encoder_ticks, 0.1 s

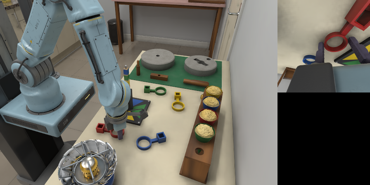R joints 3 34 -10 127 10 24 103, 455 -80 14, 0 0 -100, -70 71 0, 59. Torso joints 469. Base. Camera 687 -497 568, -27 75 -61, 95 32 -3
2084,2433,1932,3487,2159,2320,3220,59,469,0,0,2048

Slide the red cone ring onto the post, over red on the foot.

2083,2433,1932,3489,2160,2319,3220,56,469,0,0,2048
